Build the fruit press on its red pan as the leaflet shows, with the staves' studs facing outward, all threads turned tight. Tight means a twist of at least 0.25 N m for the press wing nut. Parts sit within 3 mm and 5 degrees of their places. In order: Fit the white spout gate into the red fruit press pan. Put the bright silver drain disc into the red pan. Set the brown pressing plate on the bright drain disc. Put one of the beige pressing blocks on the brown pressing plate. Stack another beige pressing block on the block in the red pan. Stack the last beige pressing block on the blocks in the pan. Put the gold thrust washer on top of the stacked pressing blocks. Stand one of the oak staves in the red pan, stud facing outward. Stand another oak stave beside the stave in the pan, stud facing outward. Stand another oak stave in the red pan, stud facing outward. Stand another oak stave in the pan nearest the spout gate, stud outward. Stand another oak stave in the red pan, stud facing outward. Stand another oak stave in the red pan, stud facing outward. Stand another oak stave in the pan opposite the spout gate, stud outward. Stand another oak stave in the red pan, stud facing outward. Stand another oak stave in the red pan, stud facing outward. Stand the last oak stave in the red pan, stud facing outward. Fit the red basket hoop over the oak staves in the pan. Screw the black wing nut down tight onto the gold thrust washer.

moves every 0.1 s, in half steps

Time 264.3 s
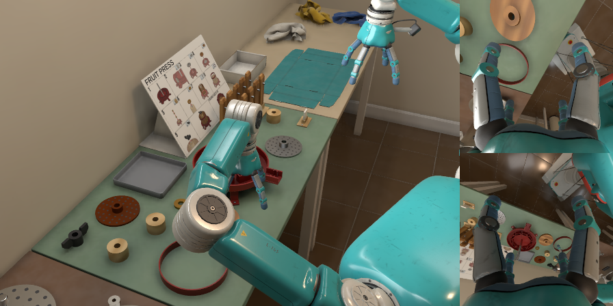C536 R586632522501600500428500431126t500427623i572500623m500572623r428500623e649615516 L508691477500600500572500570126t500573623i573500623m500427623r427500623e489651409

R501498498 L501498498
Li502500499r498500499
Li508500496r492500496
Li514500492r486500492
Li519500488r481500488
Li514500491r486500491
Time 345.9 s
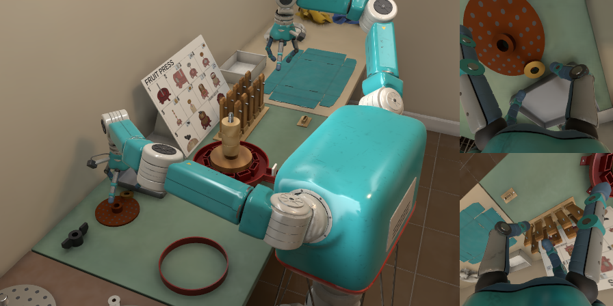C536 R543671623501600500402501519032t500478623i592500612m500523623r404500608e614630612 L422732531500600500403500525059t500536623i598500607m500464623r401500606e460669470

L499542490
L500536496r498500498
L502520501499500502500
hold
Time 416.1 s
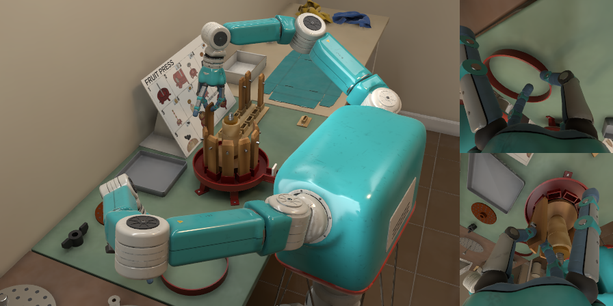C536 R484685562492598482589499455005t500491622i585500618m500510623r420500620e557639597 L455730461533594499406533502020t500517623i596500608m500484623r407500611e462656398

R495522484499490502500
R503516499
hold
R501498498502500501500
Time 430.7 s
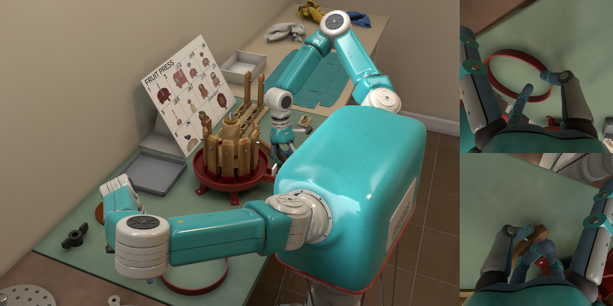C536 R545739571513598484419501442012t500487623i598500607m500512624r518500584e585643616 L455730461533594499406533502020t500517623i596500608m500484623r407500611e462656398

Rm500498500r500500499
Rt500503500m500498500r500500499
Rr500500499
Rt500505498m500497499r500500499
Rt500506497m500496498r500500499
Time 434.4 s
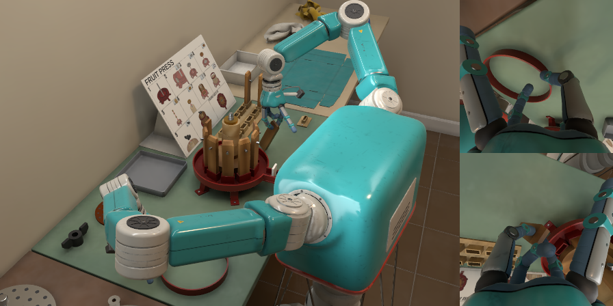C536 R537711583511599487419501442009t500489622i598500607m500511623r518500580e595635614 L455730461533594499406533502020t500517623i596500608m500484623r407500611e462657398

R476474532503500504500
R476478535504500502500e493494496
R475482534504500502500e489494494
R477486531505500503500
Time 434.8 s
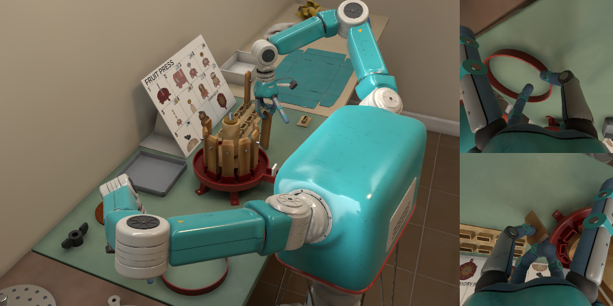C536 R530707591509599490419501442009t500489622i598500607m500511623r518500580e594634614 L455730461533594499406533502020t500517623i596500608m500484623r407500611e462656398

R481490526
R485492519
R491496513502500501500
R496496507
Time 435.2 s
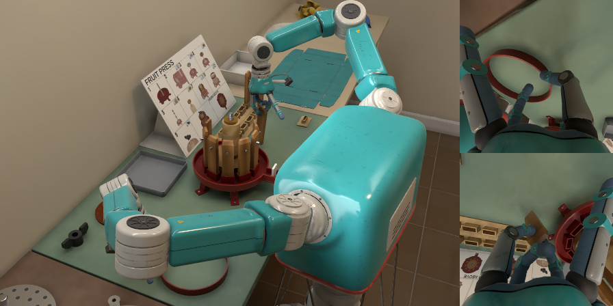C536 R527706595508599491419501442009t500489622i598500607m500511623r518500580e593634614 L455730461533594499406533502020t500517623i596500608m500484623r407500611e462657398

hold
hold
R501498498
hold
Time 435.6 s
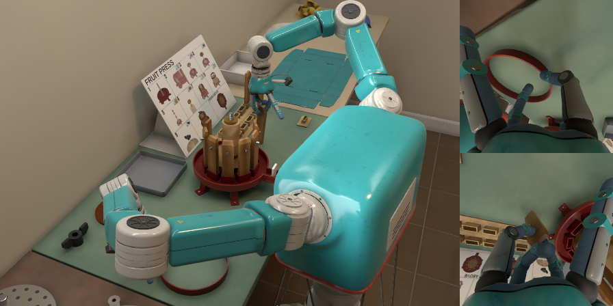C536 R527706596508599491419501442009t500489622i598500607m500511623r518500580e593634614 L455730461533594499406533502020t500517623i596500608m500484623r407500611e462657398

hold
R503476499t500501500m500498500
R501454498500498500500t500504497m500498499
R498436492498494499500t500506495m500496498
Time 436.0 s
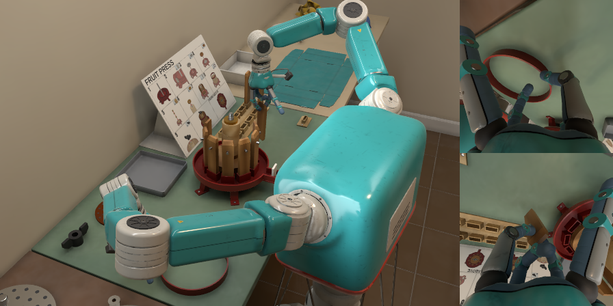C536 R527701595508599491419501441009t500489622i598500607m500512624r518500580e593633613 L455730461533594499406533502020t500517623i596500608m500484623r407500611e462657398

R492428477495490497500t500507494m500495497e491476484
R476440444493484496500t500507494m500493497e464474474
R460460410491480495500t500507494m500491496e438480467
R456478397492480493500e427488463
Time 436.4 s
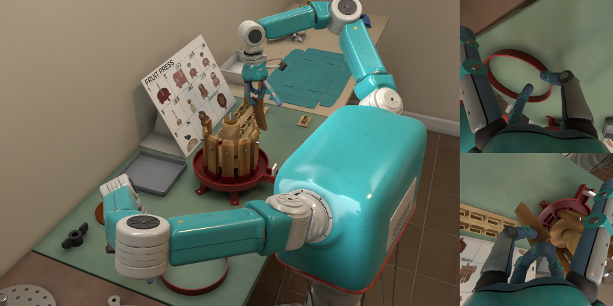C536 R520689581513598487428500431007t500493618i598500607m500513624r518500580e586628608 L455730461533594499406533502020t500517623i596500608m500484623r407500611e462656398

R459488403491484495500e430492462
R470496429494490499500e450496471
R483500456e471498482
R494500481
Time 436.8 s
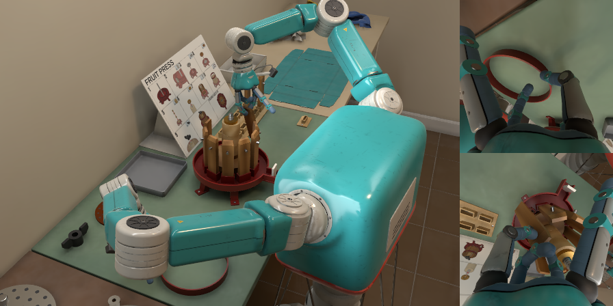C536 R514689568515598485432499427007t500493617i598500607m500513625r518500580e575627602 L455730461533594499406533502020t500517623i596500608m500484623r407500611e462656398

R500498496500500500500
hold
hold
R503498499496500503500
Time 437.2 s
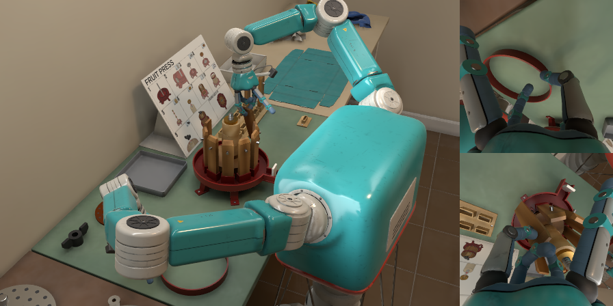C536 R514689568515598485432499427007t500493617i598500607m500513625r518500580e574627601 L455730461533594499406533502020t500517623i596500608m500484623r407500611e462656398

R502498501494502506500
R502498501491504509500
R504498502486504513500
R505500503482504516500
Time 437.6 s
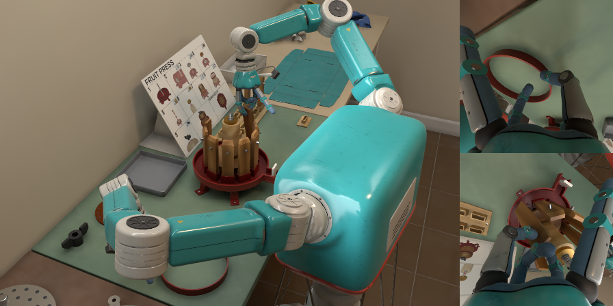C536 R514689568508597477431489429007t500493617i598500607m500513625r518500580e578629605 L455730461534594499406534502020t500517623i596500608m500484623r407500611e462656398

R505500503480506516500
R504498502480506516500
R504498502482506516500
R504498502488504509500e523508512
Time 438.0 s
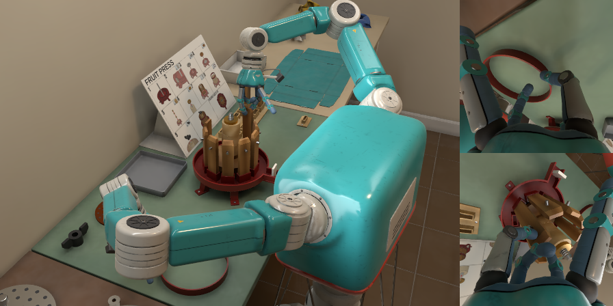C536 R514689568495593464430471435007t500493617i598500607m500513625r518500580e586633611 L455730461534594499406534502020t500517623i596500608m500484623r407500611e462656398

R502498501493502505500
hold
R503498499499500502500
hold
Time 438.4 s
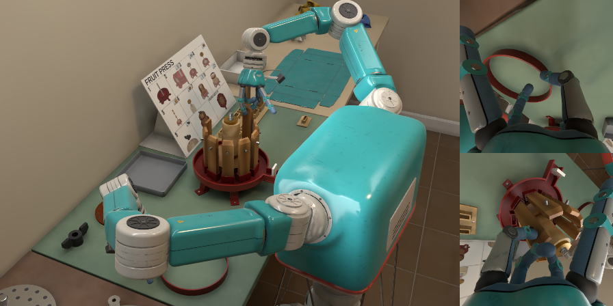C536 R514690568492592460431467436007t500493617i598500607m500513625r518500580e588633612 L455730461533594499406533502020t500517623i596500608m500484623r407500611e462657398

hold
hold
R501500498499500502500
R501504498
R503506499499500502500
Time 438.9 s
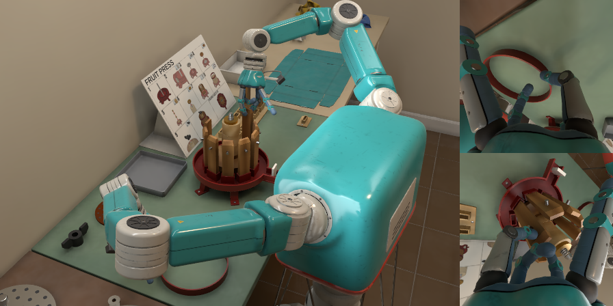C536 R514690568491591460431466436007t500493617i598500607m500513625r518500580e588634612 L455730461533594499406533502020t500517623i596500608m500484623r407500611e462657398

R503508499
R503510499
R500512500
R500510500
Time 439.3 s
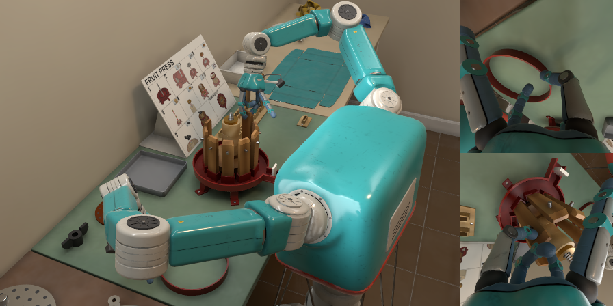C536 R514693568491591460431465437007t500493617i598500607m500513625r518500580e588635613 L455730461533594499406533502020t500517623i596500608m500484623r407500611e462657398

R501504498
R503500499
hold
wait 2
R501500498
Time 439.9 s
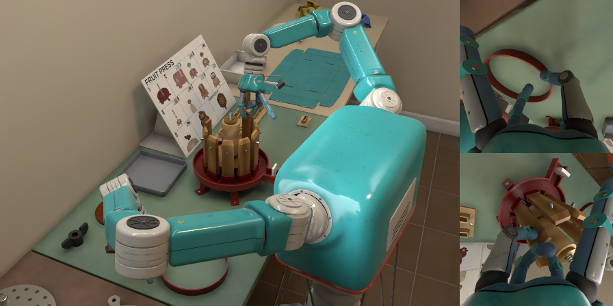C536 R514694568491591460431465436007t500493617i598500607m500513625r518500580e588636613 L455730461533594499406533502020t500517623i596500608m500484623r407500611e462657398

R501504498
R501510498
R503514499
R503512499
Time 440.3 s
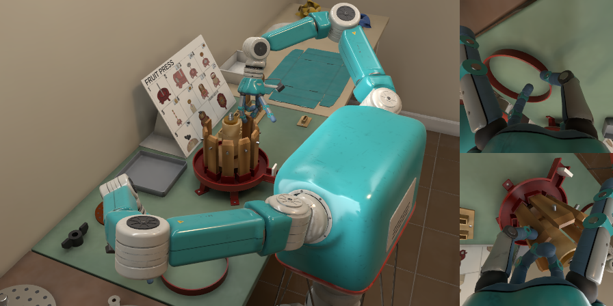C536 R515697568491591460431465437007t500493617i598500607m500513625r518500580e588637614 L455730461533594499406533502020t500517623i596500608m500484623r407500611e462657398

R501506498
R501500498
hold
hold
Rt500488503m500504499
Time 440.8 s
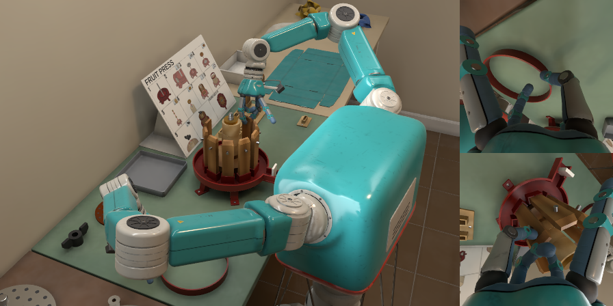C536 R514698568491591460431465437007t500493617i598500607m500513625r518500580e587637614 L455730461533594499406533502020t500517623i596500608m500484623r407500611e462657398

Rt500483504m500507499
Rt500481502m500509499
Rt500495502m500504500
Rt500505501m500499500
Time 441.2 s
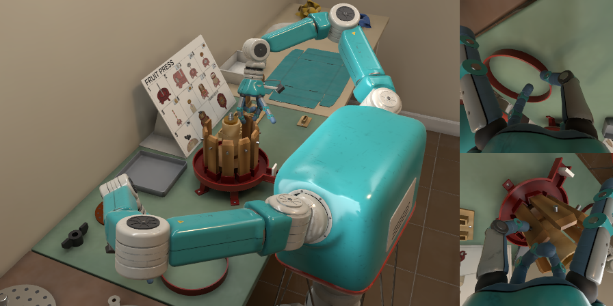C536 R514698568491591460431465437030t500476620i598500607m500519623r518500580e587637614 L455730461533594499406533502020t500517623i596500608m500484623r407500611e462657398

Rt500508501m500497500
Rt500504501
Rt500500502
Rt500499501
